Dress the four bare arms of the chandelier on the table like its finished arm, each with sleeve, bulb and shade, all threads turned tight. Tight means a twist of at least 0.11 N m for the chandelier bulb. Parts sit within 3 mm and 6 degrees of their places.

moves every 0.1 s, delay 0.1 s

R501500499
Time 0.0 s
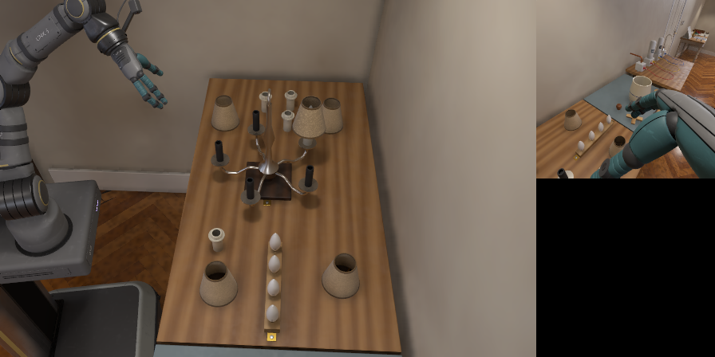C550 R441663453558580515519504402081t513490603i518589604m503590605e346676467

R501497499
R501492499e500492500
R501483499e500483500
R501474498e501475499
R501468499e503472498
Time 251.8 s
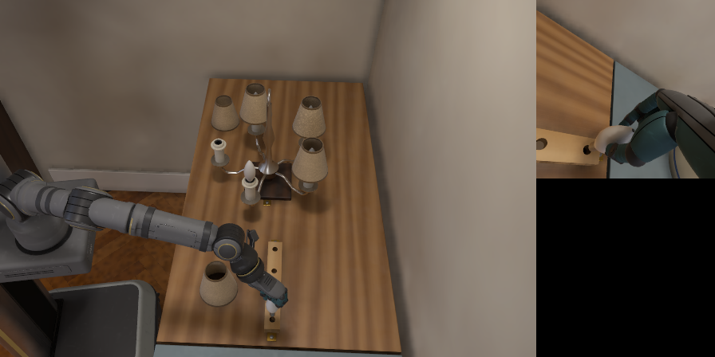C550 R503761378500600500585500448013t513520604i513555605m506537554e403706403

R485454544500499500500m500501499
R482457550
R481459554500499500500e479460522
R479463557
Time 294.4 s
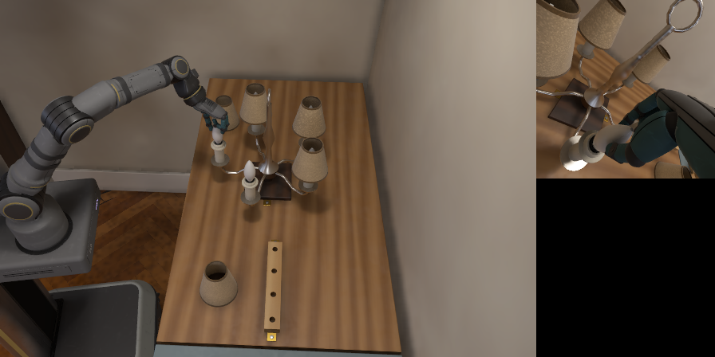C550 R463736498498600502593502463014t514520604i513555605m506537559e389679444

Rt502496500i499505500
Rt500496500
Rt495497500i504503500
Rt489500500i511500500
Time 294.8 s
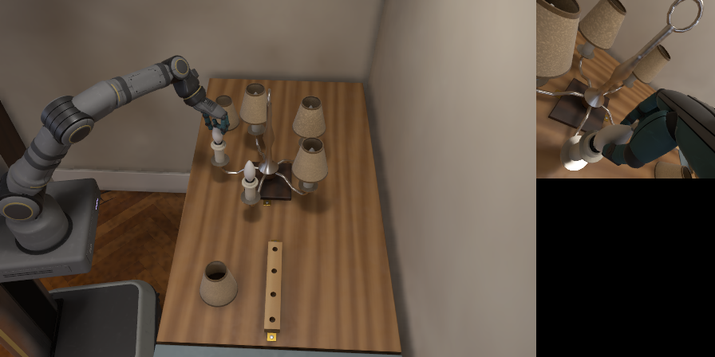C550 R463736498498600502593502463018t516517604i512558605m506537559e389679444

Rt485504500i515496500
Rt487507500i512494500
Rt495508499i505492499
Rt503511499i497489498
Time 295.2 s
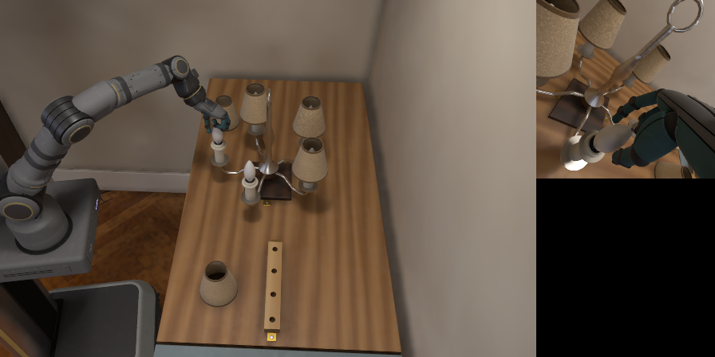C550 R463736498498600502593502463014t500520605i527555605m506537559e389679444

Rt508513499i493487497
Rt510509499
hold
Rt510507499i494491497
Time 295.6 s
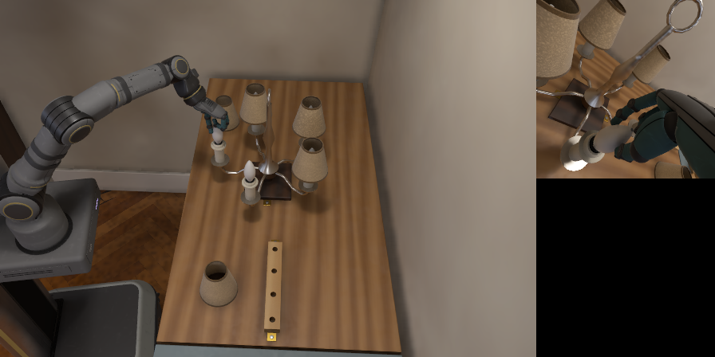C550 R463736498498600502593502463007t502525604i525551605m506537559e389679444

Rt510508498i493491496
Rt511509498i493491496
Rt511510497i493490496
Rt510511497i494489496
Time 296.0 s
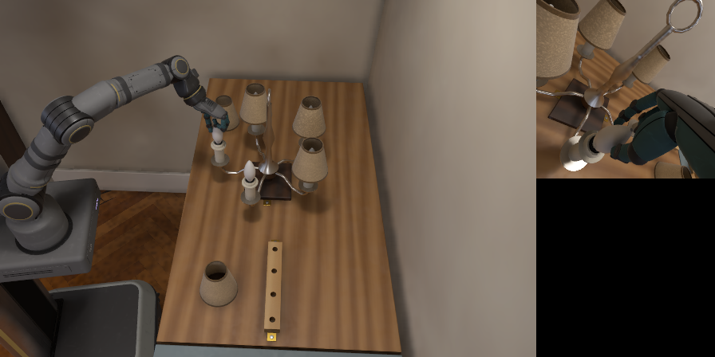C550 R463736498498600502593502463011t507522605i520553605m506537559e389679444

Rt509512496
Rt508513496i498488496
Rt504500499i497501500
Rt504497500i498504500
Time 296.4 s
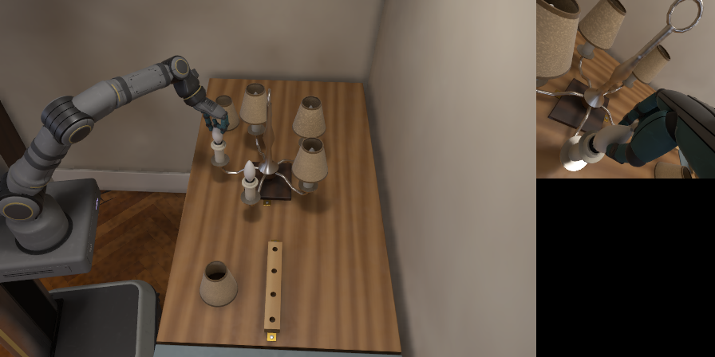C550 R463736498498600502593502463013t512520604i514554605m506537559e389679444

Rt503496500i498505500
Rt499496500i502504500
R501500499t491499500i508501500
Rt486502500i514497500
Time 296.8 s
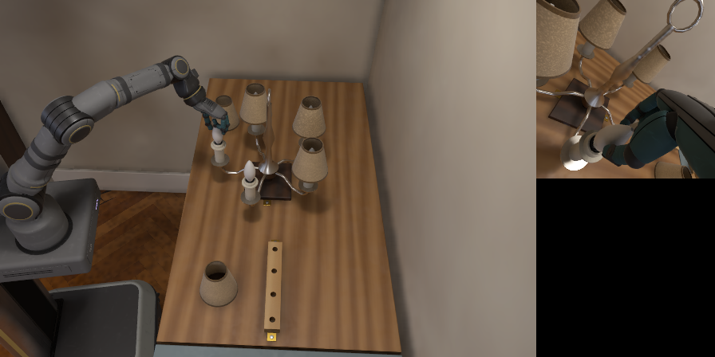C550 R463736498498600502593502463020t514516604i513560605m506537559e389679444

Rt485506500i514494500
R500500499t492507500i508493500
Rt500510499i499490498
Rt507513499i494487497
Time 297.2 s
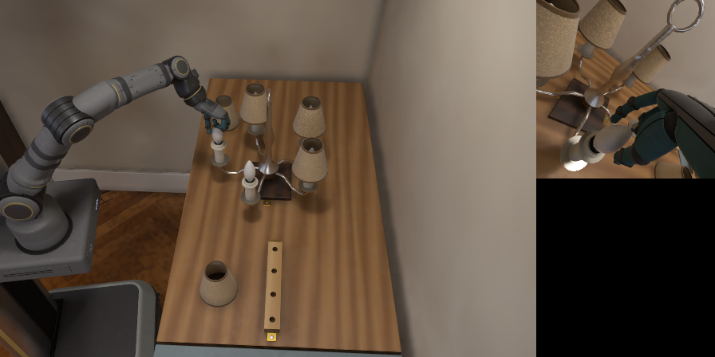C550 R464736498498600502593502463014t500520604i528555606m506537559e389679444

Rt509513498i493487496
Rt509508499i494490497
Rt510508499
Rt510508498i493491496
Rt511508498i493491496
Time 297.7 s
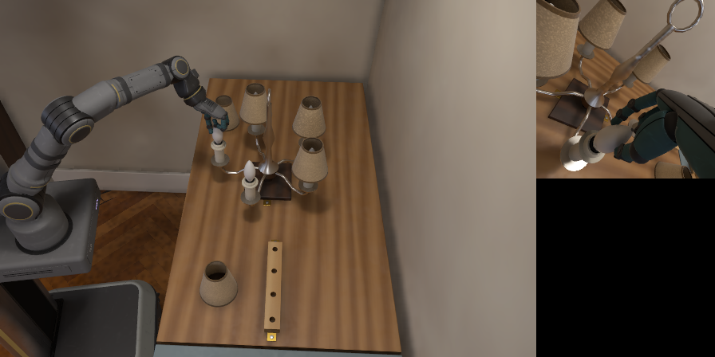C550 R463736498498600502593502463007t502524604i525551605m506537559e389679444

Rt512509498i492491496
Rt513509497i493490496
Rt514510497i494489496
hold
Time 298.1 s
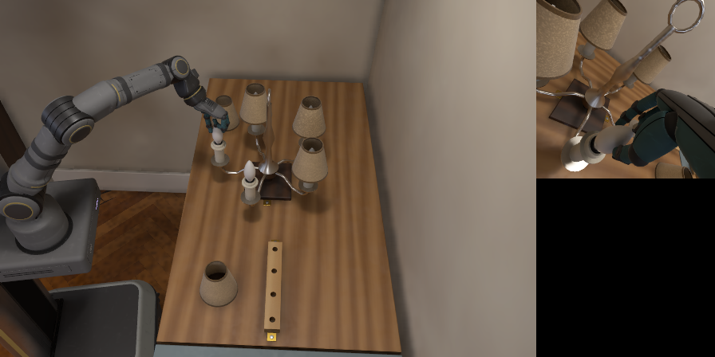C550 R464736498499600502593502463011t505522604i518554605m506537559e389679444

hold
Rt508508498i499493498
Rt508499500i499501500
Rt508495500i498506500
hold
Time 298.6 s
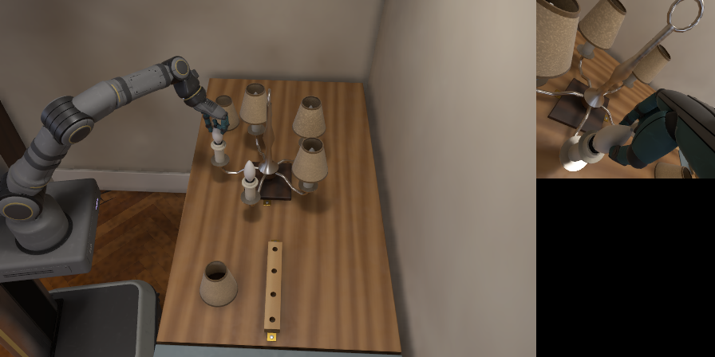C550 R464736498498600502593502463013t508520604i514554605m506537559e389679444

Rt503497500
Rt500498500
Rt499499500i501501500
Rt500501500i501500500
Rt498501500i500501500m500500501
Ri500502500m499499503
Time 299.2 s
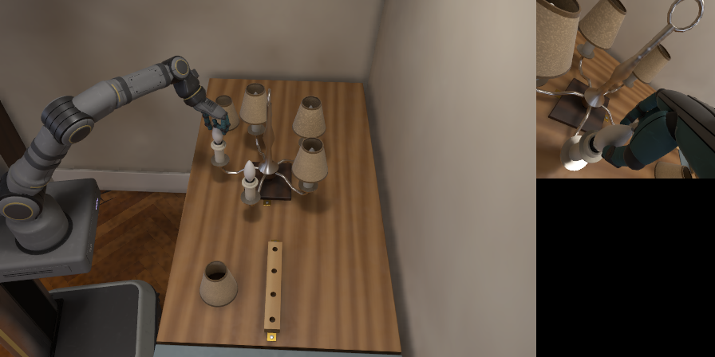C550 R463736498498600502593502463021t515516604i513560605m506537559e389679444

Rt498501500
R500500500t499504500i500496500
R501500501499500499500
R501500501498500498500
Rt500499500i500495500
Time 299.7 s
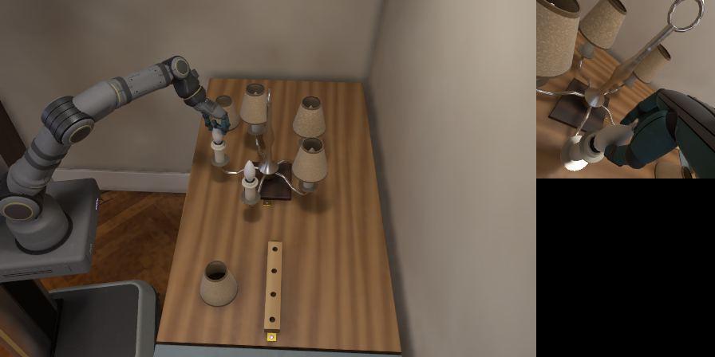C550 R463736498499600502593502463017t513519604i513559605m505536562e389679444

Ri500495500
hold
Rt500505500i500496499
Rt501516497i502487496m500500498
R500500500500502500500t502524493i503479491m500500497
R500500499500507500500t503525492i504477490
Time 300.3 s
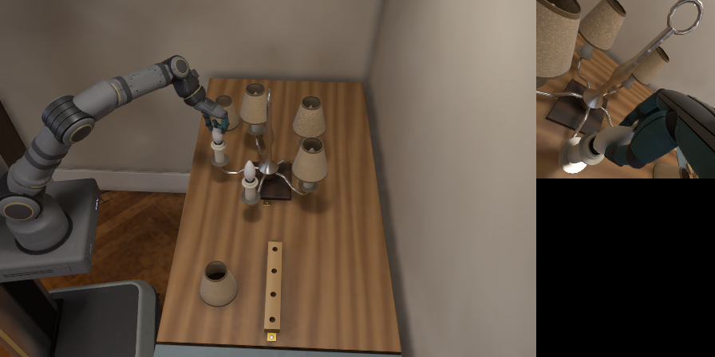C550 R464736498500600500593500463015t513518604i513555605m505536562e389679445

R500500499500511500500t503526492i505476490m500500497
R500500499500514500500
R500500499500515500500m500500497
R500500498500516500500t505525491
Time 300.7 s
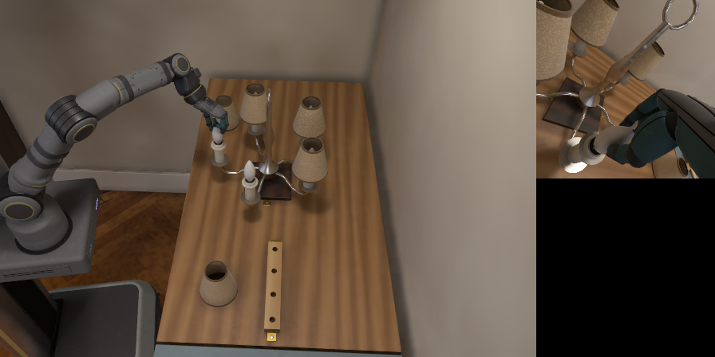C550 R464736498500600500589500454012t511520604i513554605m505536558e390681447

R500500498500516500500
R500501499500516500500t507525491m500500498
R500500498500515500500
R499500498500515500500
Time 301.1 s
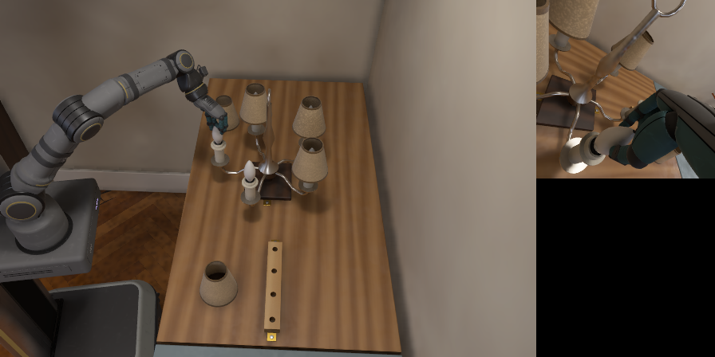C550 R464736498500600500579500439012t508520604i513553605m505536556e392684451

R499500498500513500500t511525492m500501498
hold
hold
Rt513526491i504478491m500501499
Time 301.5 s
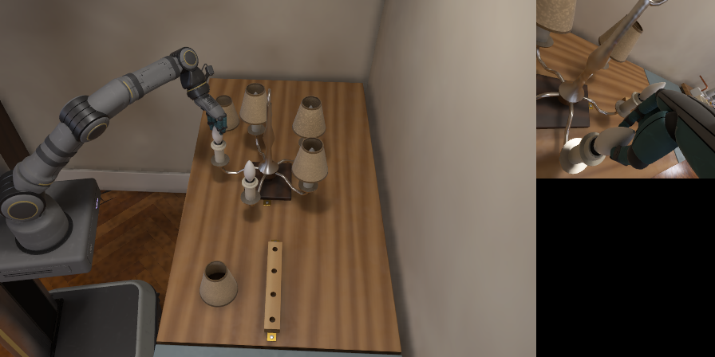C550 R464736498500600500569500428012t507520604i513553605m505537554e393687454

hold
hold
Rt506513497i500488496
R501499500t499500500i499499500
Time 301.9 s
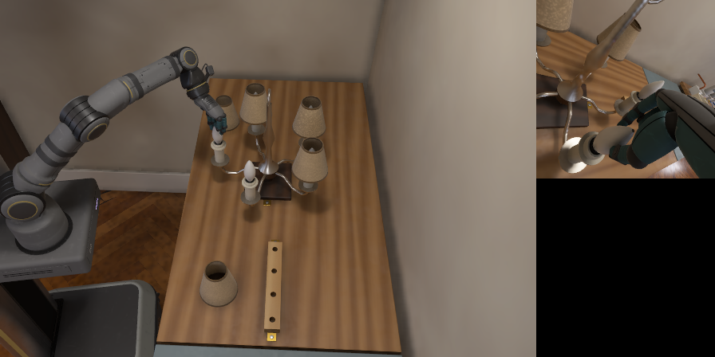C550 R463736498500600500569500427013t508521604i516553605m505538553e393687454

R501495500t499499500i499501500m500499500
R500489499t500498500i499501500
R500477498t500498500i499502500
R499467499501500499500t500497500i499502500
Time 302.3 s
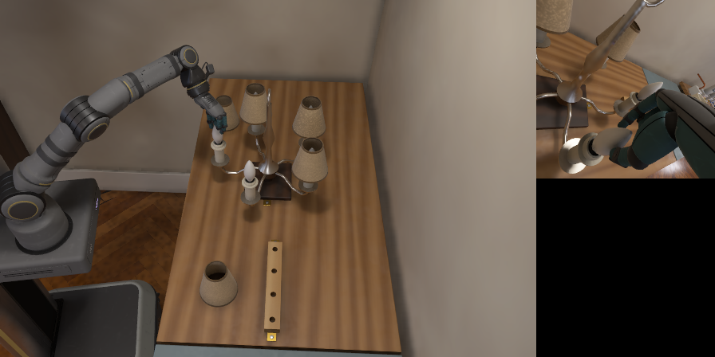C550 R464734498500600500569500427015t507519604i514555605m505537553e393688455

R497462505504499496500t502493500i499509500m500500504
R493463514507498493500t504494500i499510500m500500505
R487471527511498489500t505496501m500500505
R483482538513497487500m500500505
